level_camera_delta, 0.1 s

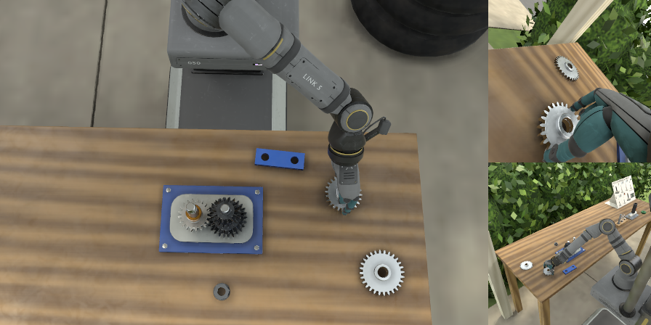R 202 1008 232, 0 100 0, 5 0 -100, 46, tips 13 0 105, 13 78 107, 5 38 53. Base. Camera 1035, 0 96 28, 100 0 0

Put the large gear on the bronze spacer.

R482460497500500500485t500514501i501487502m500500500 B500500500
